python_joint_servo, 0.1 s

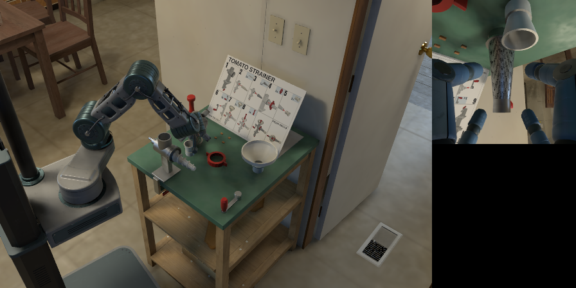R joints -43 85 38 115 -56 24 -119, 579 97 905, 41 64 -65, -34 77 54, 86, tips 0 -52 157, 52 0 157, 0 52 158, -52 0 158. Torso joints 587. Base. Camera -181 -1088 2031, 45 61 -66, 81 -59 0
arm.servo_j([-0.746, 1.491, 0.660, 2.009, -0.971, 0.423, -2.073])
arm.gripper.move(0.086)
arm.move_thumb(0.000, -0.052, 0.157)
arm.move_index(0.052, 0.000, 0.157)
arm.move_middle(0.000, 0.052, 0.158)
arm.move_ring(-0.052, 0.000, 0.158)
torso.move(0.587)
base.move(0.000, 0.000, 0.000)

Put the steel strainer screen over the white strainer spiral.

arm.servo_j([-0.770, 1.418, 0.752, 1.960, -0.932, 0.324, -2.056])
arm.gripper.move(0.085)
arm.move_index(0.053, 0.000, 0.157)
